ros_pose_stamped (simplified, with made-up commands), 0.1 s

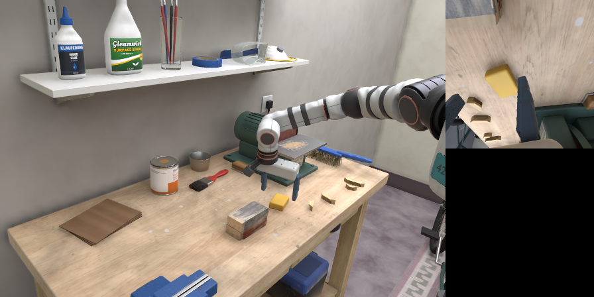R 275 -533 76, -12 -17 -98, 79 -62 2, 96. Camera 600 435 620, -16 -91 -38, -99 15 6
pose: {position: {x: 0.2750, y: -0.5325, z: 0.0760}, orientation: {x: 0.895, y: 0.434, z: -0.091, w: 0.053}}
gripper: {position: 0.0960}

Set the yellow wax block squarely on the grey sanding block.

pose: {position: {x: 0.2572, y: -0.5490, z: 0.0690}, orientation: {x: 0.881, y: 0.448, z: -0.136, w: 0.072}}
